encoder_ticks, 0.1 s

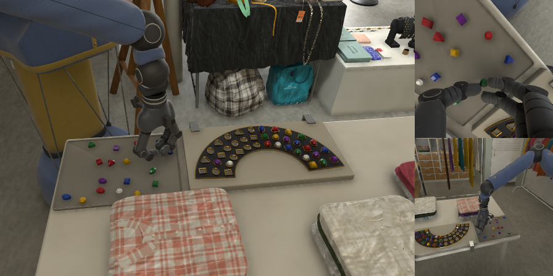R joints 116 25 -125 107 -61 15 75, 738 -99 19, 0 0 -100, -7 100 0, 4, tips 0 -16 159, 15 15 160, -15 5 159. Torso joints 521. Base. Camera 1338 -530 725, -52 54 -66, 70 71 3
3365,2327,629,3268,1349,2223,2905,4,0,-16,159,15,15,160,-15,5,159,521,0,0,2048

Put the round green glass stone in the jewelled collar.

3375,2289,631,3216,1349,2263,2823,0,0,-13,157,15,11,158,-15,6,159,522,0,0,2048
